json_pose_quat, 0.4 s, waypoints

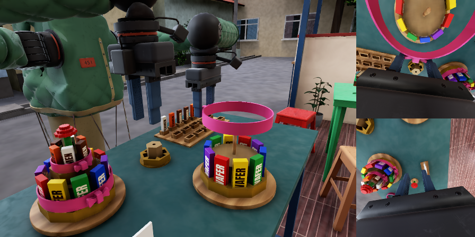R 793 -353 268, 1 1 -100, 100 -5 1, 32. L 767 -94 199, 0 0 -100, -4 -100 0, 53. Base. Camera 1057 -617 391, -56 76 -34, 81 58 -4
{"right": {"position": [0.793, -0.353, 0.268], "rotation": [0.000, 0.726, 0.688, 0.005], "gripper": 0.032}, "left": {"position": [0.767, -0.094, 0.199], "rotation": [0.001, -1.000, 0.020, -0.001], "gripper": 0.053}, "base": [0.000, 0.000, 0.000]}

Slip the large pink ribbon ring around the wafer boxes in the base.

{"right": {"position": [0.792, -0.352, 0.267], "rotation": [0.001, 0.726, 0.688, 0.005]}, "left": {"position": [0.767, -0.099, 0.137], "rotation": [0.002, -1.000, 0.024, 0.000], "gripper": 0.043}}
